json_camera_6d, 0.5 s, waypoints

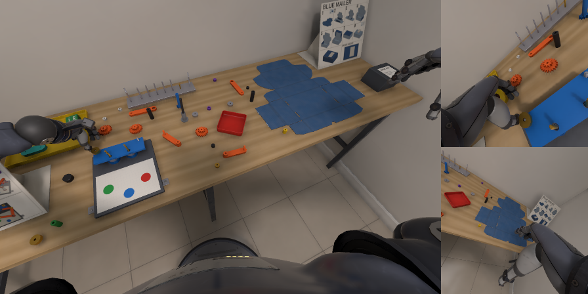R 429 -116 400, 0 56 83, -14 -82 55, 96, tips 15 -12 123, 21 106 124, 4 106 125, -13 107 122, -28 104 102. L -464 -16 656, 0 56 83, 29 79 -54, 37, tips 5 -20 124, 24 -72 126, 7 -72 125, -10 -40 66, -21 -39 60. Base. Camera 1395, 0 -56 -83
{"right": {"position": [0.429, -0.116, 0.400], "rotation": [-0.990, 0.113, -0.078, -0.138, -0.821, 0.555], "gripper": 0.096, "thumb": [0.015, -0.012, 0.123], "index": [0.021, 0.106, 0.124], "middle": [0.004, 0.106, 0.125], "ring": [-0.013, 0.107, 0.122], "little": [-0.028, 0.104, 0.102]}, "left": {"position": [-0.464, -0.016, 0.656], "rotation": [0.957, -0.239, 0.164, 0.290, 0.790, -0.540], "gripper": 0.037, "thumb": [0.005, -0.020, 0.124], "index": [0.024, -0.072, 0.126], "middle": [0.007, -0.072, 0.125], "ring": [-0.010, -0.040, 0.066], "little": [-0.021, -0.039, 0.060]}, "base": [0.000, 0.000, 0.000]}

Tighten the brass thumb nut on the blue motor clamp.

{"right": {"position": [0.430, -0.116, 0.401], "rotation": [-0.990, 0.113, -0.079, -0.138, -0.821, 0.555], "gripper": 0.096, "thumb": [0.015, -0.012, 0.123], "index": [0.021, 0.106, 0.124], "middle": [0.004, 0.106, 0.125], "ring": [-0.013, 0.107, 0.122], "little": [-0.028, 0.104, 0.102]}, "left": {"position": [-0.443, -0.005, 0.647], "rotation": [0.849, -0.440, 0.293, 0.529, 0.704, -0.474], "gripper": 0.032, "thumb": [0.022, -0.024, 0.124], "index": [0.024, -0.072, 0.126], "middle": [0.007, -0.072, 0.125], "ring": [-0.010, -0.040, 0.066], "little": [-0.021, -0.039, 0.060]}, "base": [0.000, 0.000, -0.002]}
